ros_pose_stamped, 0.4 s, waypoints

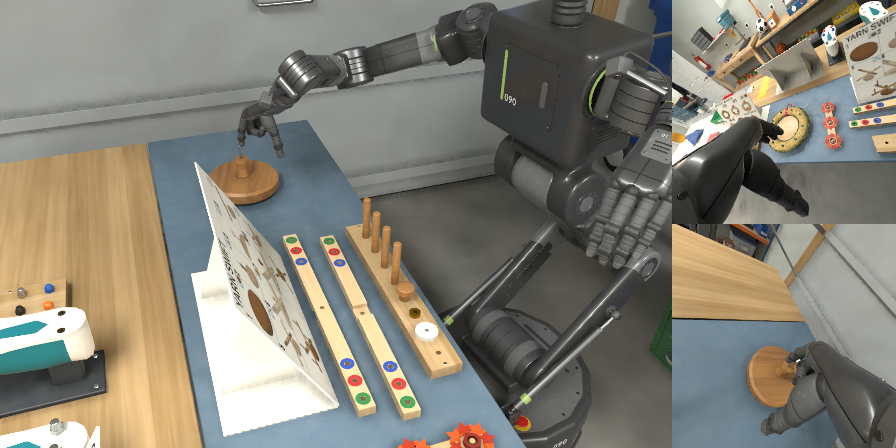R 531 -347 163, 1 0 -100, 53 -85 1, 64, tips 15 -7 124, 15 101 125, 6 43 74, -10 40 66, -22 39 59. L 362 464 384, 0 0 -100, -96 -29 0, 96, tips 15 12 123, 21 -106 124, 4 -106 125, -13 -107 122, -28 -104 102. Base. Camera 990 865 852, -39 -72 -58, -88 48 0
right_pose: {position: {x: 0.5312, y: -0.3467, z: 0.1626}, orientation: {x: 0.961, y: 0.276, z: 0.002, w: 0.003}}
right_gripper: {position: 0.0642}
right_thumb: {thumb_x: 0.0148, thumb_y: -0.0073, thumb_z: 0.1241}
right_index: {index_x: 0.0149, index_y: 0.1007, index_z: 0.1250}
right_middle: {middle_x: 0.0061, middle_y: 0.0432, middle_z: 0.0742}
right_ring: {ring_x: -0.0099, ring_y: 0.0400, ring_z: 0.0659}
right_little: {little_x: -0.0215, little_y: 0.0390, little_z: 0.0591}
left_pose: {position: {x: 0.3619, y: 0.4640, z: 0.3839}, orientation: {x: -0.804, y: 0.594, z: -0.002, w: 0.000}}
left_gripper: {position: 0.0960}
left_thumb: {thumb_x: 0.0151, thumb_y: 0.0120, thumb_z: 0.1231}
left_index: {index_x: 0.0211, index_y: -0.1057, index_z: 0.1242}
left_middle: {middle_x: 0.0040, middle_y: -0.1062, middle_z: 0.1253}
left_ring: {ring_x: -0.0125, ring_y: -0.1069, ring_z: 0.1216}
left_little: {little_x: -0.0281, little_y: -0.1044, little_z: 0.1022}
base: {forward: 0.0000, left: 0.0000, turn_left: 0.000}

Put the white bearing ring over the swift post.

right_pose: {position: {x: 0.5211, y: -0.2390, z: 0.1626}, orientation: {x: 0.911, y: 0.412, z: 0.002, w: -0.001}}
right_gripper: {position: 0.0526}
right_thumb: {thumb_x: 0.0148, thumb_y: 0.0033, thumb_z: 0.1260}
right_index: {index_x: 0.0149, index_y: 0.0895, index_z: 0.1272}
right_middle: {middle_x: 0.0061, middle_y: 0.0432, middle_z: 0.0727}
right_ring: {ring_x: -0.0099, ring_y: 0.0405, ring_z: 0.0650}
right_little: {little_x: -0.0209, little_y: 0.0390, little_z: 0.0582}
left_pose: {position: {x: 0.3622, y: 0.4633, z: 0.3842}, orientation: {x: -0.804, y: 0.595, z: -0.004, w: 0.001}}
base: {forward: -0.0002, left: 0.0003, turn_left: 0.000}
